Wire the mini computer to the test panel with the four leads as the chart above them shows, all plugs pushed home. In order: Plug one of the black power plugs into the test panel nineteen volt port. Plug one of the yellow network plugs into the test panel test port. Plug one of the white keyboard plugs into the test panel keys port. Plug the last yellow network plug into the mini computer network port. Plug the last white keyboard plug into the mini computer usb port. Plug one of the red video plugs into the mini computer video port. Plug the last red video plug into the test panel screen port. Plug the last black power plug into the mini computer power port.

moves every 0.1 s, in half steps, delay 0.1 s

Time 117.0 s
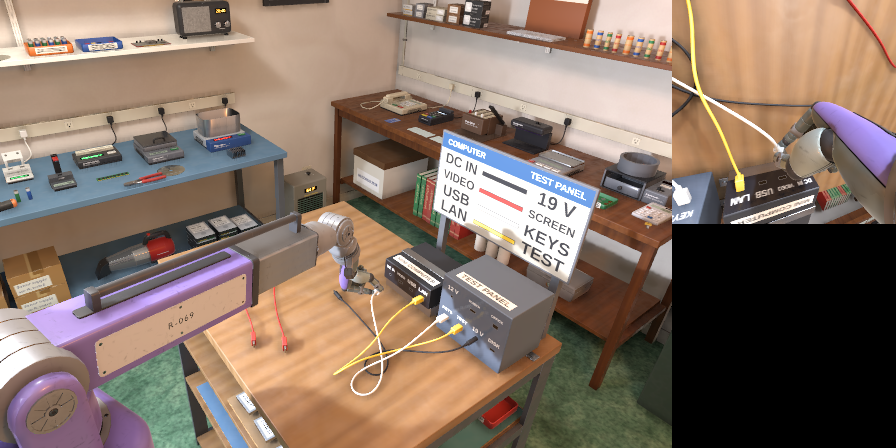C530 R531687489588547508453584527000t513540622i516557621m507533570r492529564l483531556e486635461

R514514497473522454500
R515516500473522454500
R517516501475522457500
R522518505477520460500
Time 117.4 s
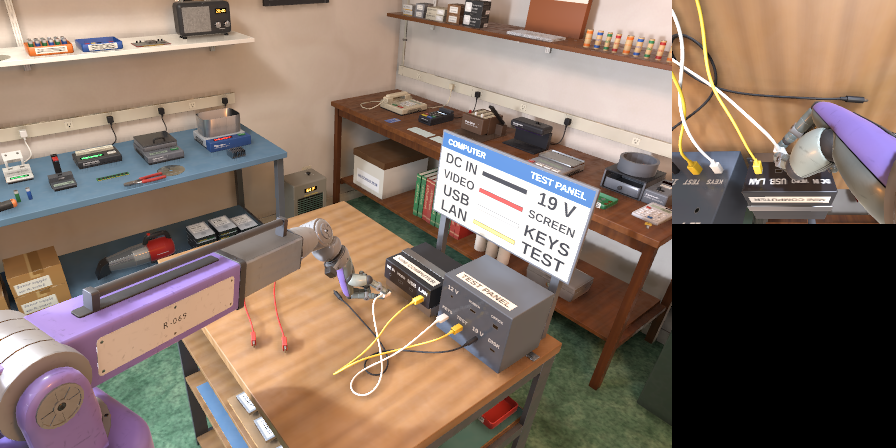C530 R535689489598519489483597516000t513540622i516557621m507533570r492529564l483531556e478647472

R528520510480516466500
R533522514486512477500
R535518519491508485500
R530516517t506524488i504479492
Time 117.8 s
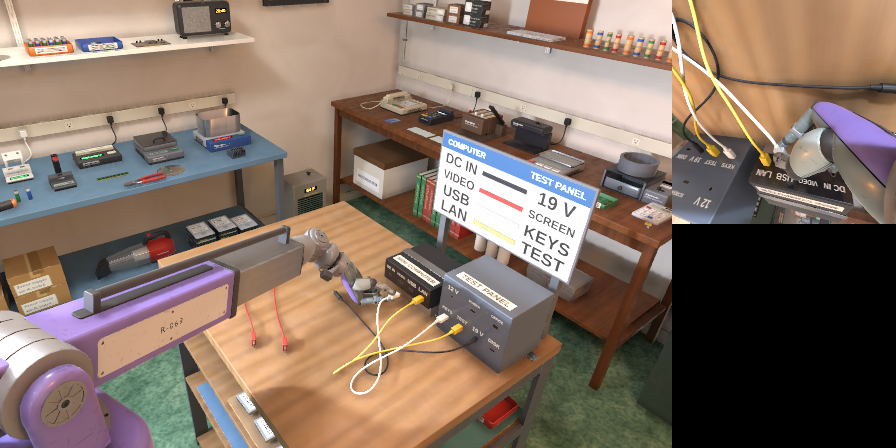C530 R541692491598500480502600506000t513540622i516557621m507533570r492529564l483531556e480657482

R524510514t505516493i502488496l501500500
R518504510t504512495i501491497
R511500505
hold
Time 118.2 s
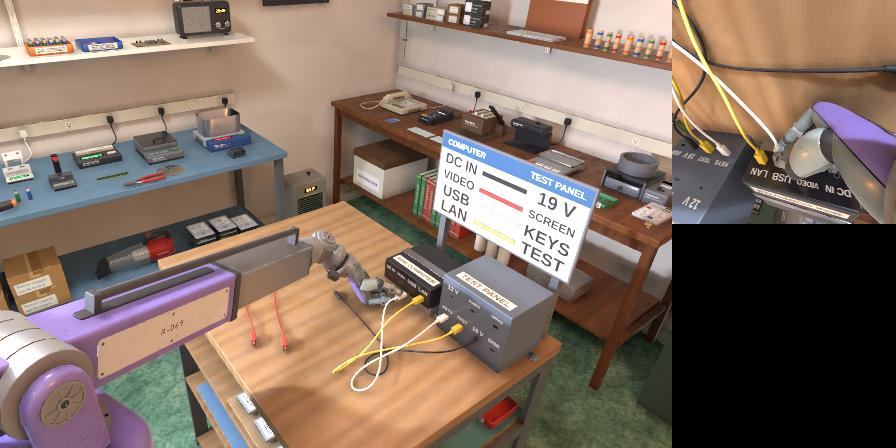C530 R545694494598499479503600506000t515540622i516559622m507533570r492529564l483531556e483659486

Rt502511496l500500501
hold
hold
hold
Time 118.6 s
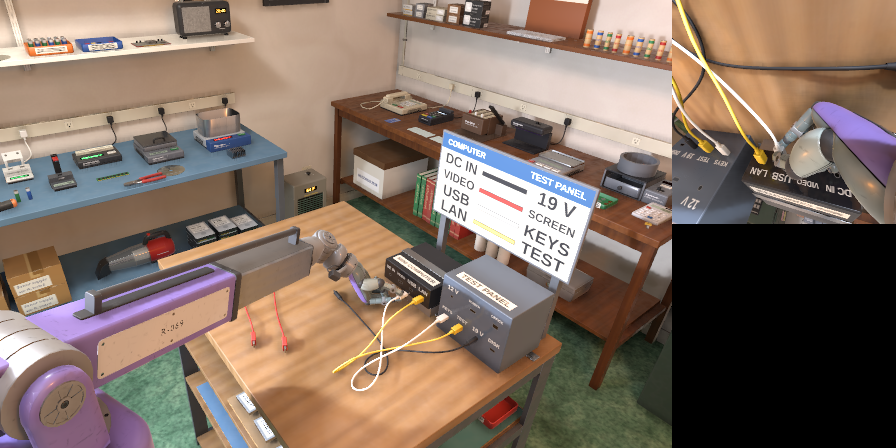C530 R545694494598499479503600506000t515540622i516559622m507533570r492529564l483531556e484659485

hold
R502498496
hold
hold
R501498498
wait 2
R500496500497504501500
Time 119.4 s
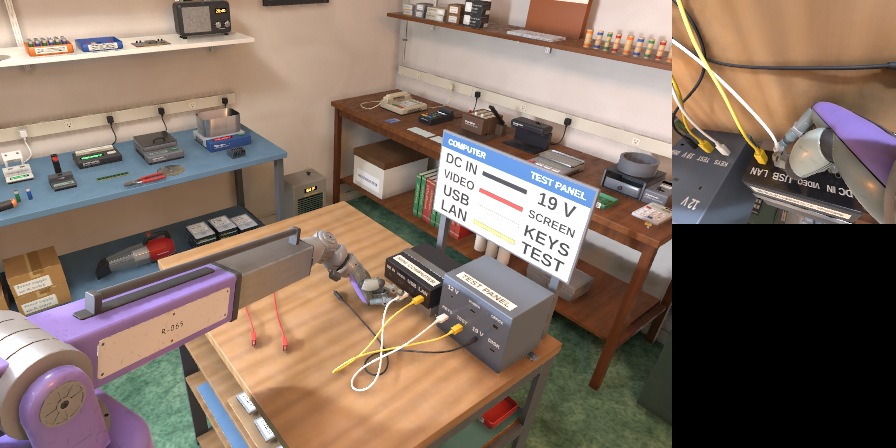C530 R545694494598499479503600506000t515540622i516559622m507533570r492529564l483531556e484659485

R501494503497508503500
R502494505496510505500
R501494503496508505500
R500496500498506504500
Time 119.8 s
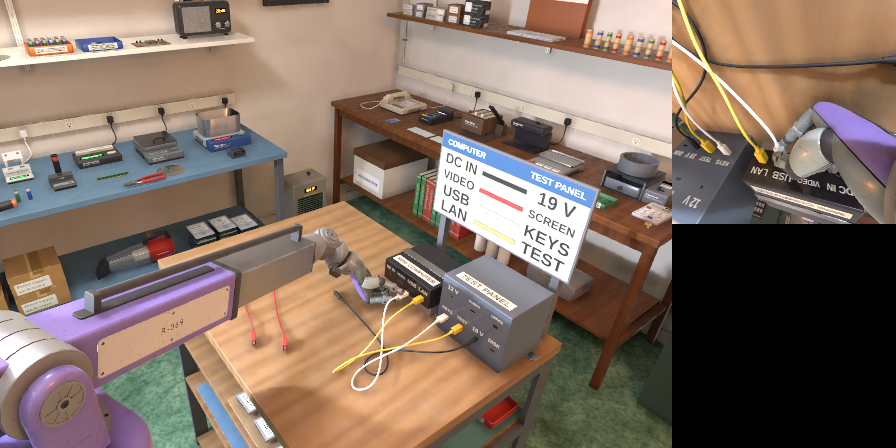C530 R546693494597500475501600504000t515540622i516559622m507533570r492529564l483531556e485659488

hold
R501498498
hold
hold
R504498502500500496500t501514494i502485495
